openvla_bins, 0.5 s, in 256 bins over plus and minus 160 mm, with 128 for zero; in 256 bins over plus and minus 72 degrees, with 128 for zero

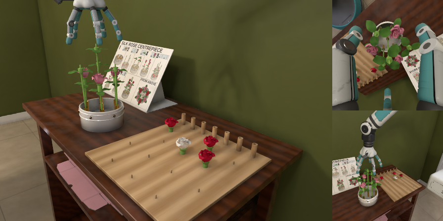R -245 -249 836, -1 91 42, 72 -29 63, 156, tips 0 -86 148, 86 -28 147, 51 69 148, -51 70 148, -88 -29 145. Base. Camera 418, 3 -93 -37

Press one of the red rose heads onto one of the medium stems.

136 121 124 129 130 129 243 128 136 128 123 129 128 124 124 129 132 123 129 134 130 129 128 128 128
